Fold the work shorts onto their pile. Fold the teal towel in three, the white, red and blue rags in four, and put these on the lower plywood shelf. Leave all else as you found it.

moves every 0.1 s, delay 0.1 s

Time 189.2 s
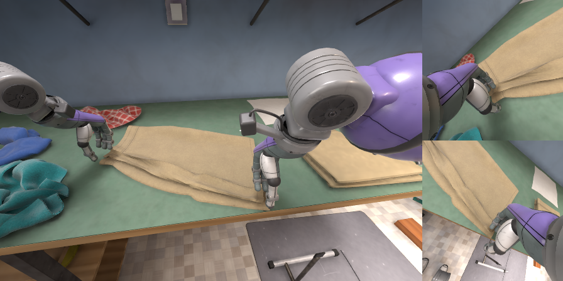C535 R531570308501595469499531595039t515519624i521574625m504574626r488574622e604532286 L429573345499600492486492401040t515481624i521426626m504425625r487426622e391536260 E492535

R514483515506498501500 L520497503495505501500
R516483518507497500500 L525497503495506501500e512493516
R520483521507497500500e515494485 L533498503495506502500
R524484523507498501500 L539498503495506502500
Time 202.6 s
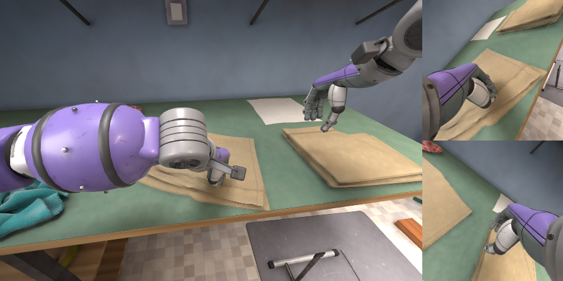C535 R568550341500600500488500599039t515519624i521574625m504574626r488574622e619530267 L507584323500600500461499408000t516449616i521443622m505442622r487438622e423538287 E492535

L499500497t499516508i500497503m499498504r500502500
L499500498t499513507m499499503r500504500
L499500498i500503501m500503501
L499500498t500496501i500505500m500505500r500505500
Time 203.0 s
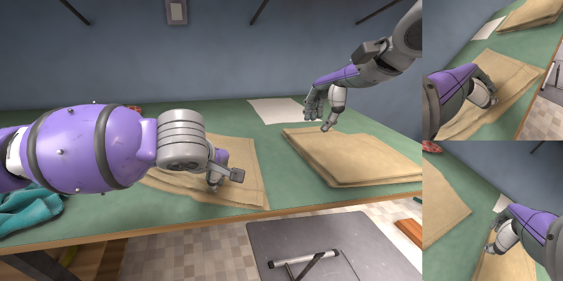C535 R568550341500600500488500599039t515519624i521574625m504574626r488574622e619530267 L507584322500600500461499408009t515464624i521440626m504440625r487442622e422538287 E492535

L499500498t500495500i500506500m500505500r500506500
L499500498t500495500i500506500m500506500r500506500
Lt500494500i500506500m500506500r500506500
Lt500495500i500506499m500506500r500506499
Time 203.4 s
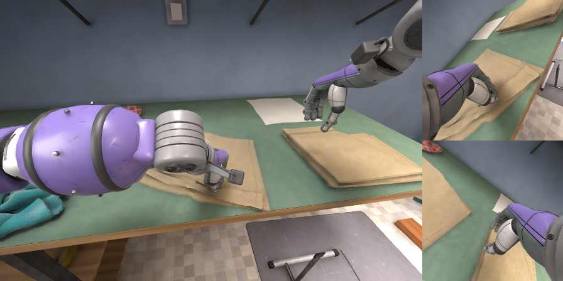C535 R568550341500600500488500599039t515519624i521574625m504574626r488574622e619530267 L506584321500600500461500408000t515459625i521446626m504445626r487447622e422538287 E492535

Lt500495499i500507498m500506499r500505499
Lt501494499i500505499m500502499
Lt502485494i499510496m501504497
Lt504472486i498518492m501508495
